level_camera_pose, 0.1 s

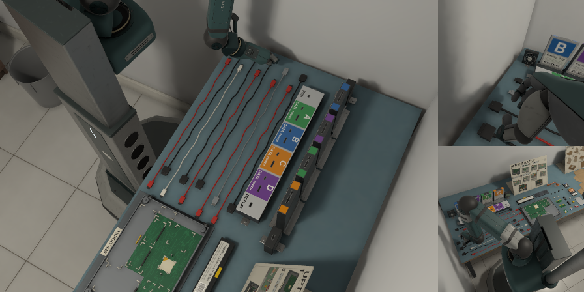R 51 1388 1019, 21 88 42, 88 2 -48, 18, tips 17 24 106, 17 70 108, 6 44 74. Base. Camera 1431, -7 89 45, 100 7 0
R513847505521588542588502452018t500500500i500500500m500500500 B500500500

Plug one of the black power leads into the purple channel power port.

R517849503522589541588500452018
